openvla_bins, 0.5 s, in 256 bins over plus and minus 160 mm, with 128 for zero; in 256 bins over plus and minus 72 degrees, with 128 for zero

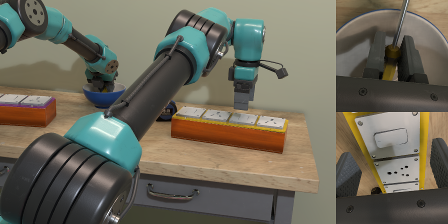R 216 -32 1370, -3 95 31, -31 28 -91, 91. L -214 -84 1700, 15 61 78, 95 12 -28, 19. Camera 506, 3 -95 -31

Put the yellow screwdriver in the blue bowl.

128 128 128 128 128 128 246 128 127 128 128 128 128 107
